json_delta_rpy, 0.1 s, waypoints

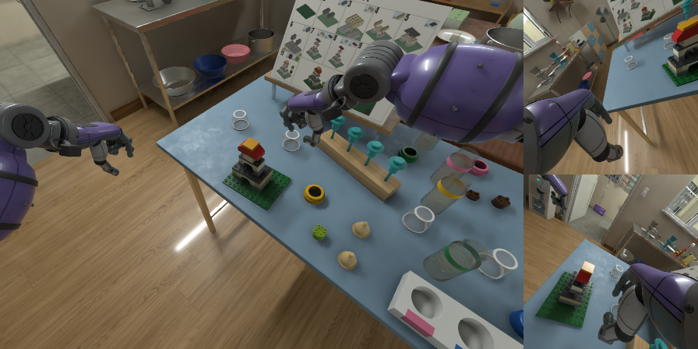R 564 -87 938, 0 1 -100, 76 65 0, 20, tips 17 23 107, 17 71 107, 6 44 74, -10 40 66. L 531 339 888, 0 0 -100, -97 26 0, 27, tips 14 -18 124, 15 -76 125, 7 -43 74, -10 -41 66. Base. Head 0 52. Camera 158 0 1315, 62 0 -79, 0 -100 0

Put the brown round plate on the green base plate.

{"right": {"position": {"x": -9.9, "y": -120.0, "z": 0.0}, "rotation": {"roll": 0.5, "pitch": 0.8, "yaw": -14.1}, "thumb": {"thumb_x": -0.1, "thumb_y": -0.2, "thumb_z": 0.0}, "index": {"index_x": 0.3, "index_y": -0.3, "index_z": -0.3}, "middle": {"middle_x": 0.0, "middle_y": -0.3, "middle_z": -0.4}, "ring": {"ring_x": 0.0, "ring_y": 0.0, "ring_z": 0.2}}, "left": {"position": {"x": 0.3, "y": -0.1, "z": -0.4}, "rotation": {"roll": 0.1, "pitch": 0.0, "yaw": 0.0}, "grip": 0.29, "thumb": {"thumb_x": 0.1, "thumb_y": 0.4, "thumb_z": 0.0}, "index": {"index_x": 0.0, "index_y": -0.1, "index_z": -0.2}, "middle": {"middle_x": 0.0, "middle_y": 0.0, "middle_z": 0.1}, "ring": {"ring_x": -0.1, "ring_y": -0.4, "ring_z": -0.1}}, "base": {"forward": 0.1, "left": 0.0, "turn_left": 0.0}, "head": {"pan": -0.1, "tilt": -0.1}}
